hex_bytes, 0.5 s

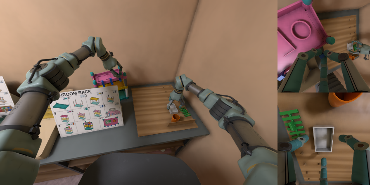R 277 614 504, 0 100 0, -93 0 36, 91, tips 0 -54 146, 46 27 147, -46 27 147. L -143 390 601, 37 91 20, 80 -42 42, 7, tips 0 8 146, 12 -7 147, -11 -6 147. Base. Head 2 43. Camera 673, 0 69 73, 100 0 0

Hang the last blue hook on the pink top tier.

7EE7FF8AB8008008005A280080080080080080080080080083D7F981671983F7E2FFF800800800800800800800800800800800800800800
